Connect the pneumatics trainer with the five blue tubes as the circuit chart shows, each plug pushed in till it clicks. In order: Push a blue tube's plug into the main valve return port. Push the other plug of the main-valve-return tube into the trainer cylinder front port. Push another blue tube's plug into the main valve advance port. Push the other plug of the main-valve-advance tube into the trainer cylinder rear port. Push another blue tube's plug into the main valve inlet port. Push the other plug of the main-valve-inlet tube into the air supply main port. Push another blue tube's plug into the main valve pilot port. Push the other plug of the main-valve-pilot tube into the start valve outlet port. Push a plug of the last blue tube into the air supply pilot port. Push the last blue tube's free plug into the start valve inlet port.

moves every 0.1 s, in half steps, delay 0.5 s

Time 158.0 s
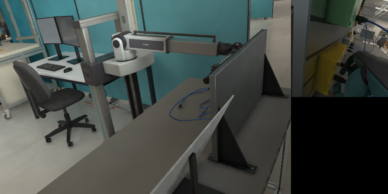C523 R617632536520587455440474424009t518527605i518569605m507533576r492530570l482531562e599594593

R415494564504530495500m500501503
R413500560504534495500l500500502
R411504559505536494500m500500502
R409504555505536494500
R409506545505536494500l501500501
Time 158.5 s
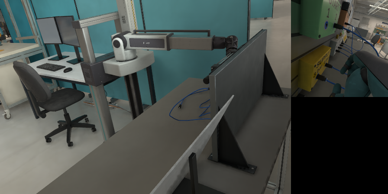C523 R606623550517587454431477431010t518527604i518568605m507536584r492530576l482532568e592586605

R407508531505538494500
R410514510505538494500
R411518489504538495500
R415520464502538494500
R419524445500538493500
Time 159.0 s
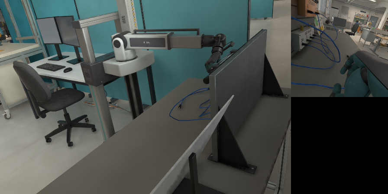C523 R583624565509587452412484455010t518527604i518568605m507536586r491531578l482532570e579585615

R421526431500536493500
R423526425500534493500
R427526423499534494500
R427526423499534494500
R427526423500534493500
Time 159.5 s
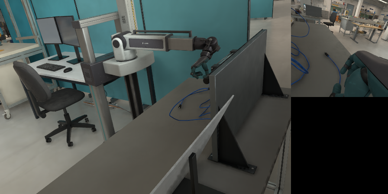C523 R560628561499588452401491486010t518527604i518568605m507536587r491531578l482532570e566586605

R428526426500534493500
R443520440499526494500
R471508468
hold
R502500501499500502500
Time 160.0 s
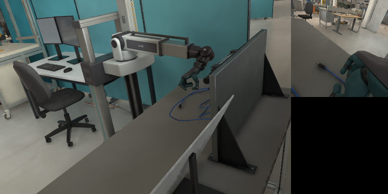C523 R540635542490588454401498517010t518527604i518568605m507536587r491531578l482532570e555591580

hold
R500500500
R493508492500502500500
R482522477500508500500
R478534469500510500500
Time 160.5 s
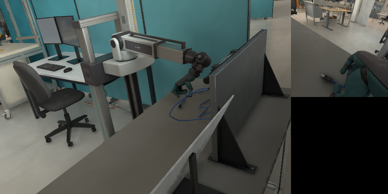C523 R532638535487588455404500528010t518527604i518568605m507536587r491531578l482532570e550592570

R482536471500508500500
R487534480500506500500
R491530486
R496524492
hold
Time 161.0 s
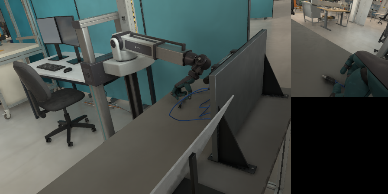C523 R529642531485588455405500532010t518527604i518568605m507536587r491531578l482532570e548596566

hold
R501506498t500502500i500500501
Rt500505500i500496501
hold
hold
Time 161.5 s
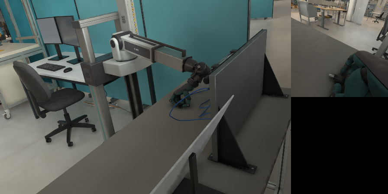C523 R527648528483588456406500535010t518527604i518568604m507536587r491531578l482532570e547601562

Rt499502500i500496500
R501506498i500496500
Rt499502500i500496500
Rt499503501i500496500
Rt499503501i500496500
Rt499500500i500499500
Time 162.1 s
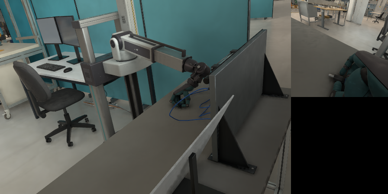C523 R527648528483588456406500535002t518532604i518563604m507536587r491531578l482532570e547602562

Rt500503499i501496498m500500499r500500498l500500499
R501506498t499506497i501494496m500498496r501499496l501499497
Rt500508497i502492496l502499496
Rt499508497m500498496r500499496l502500496
R500496500m500498496r500499496l502500496
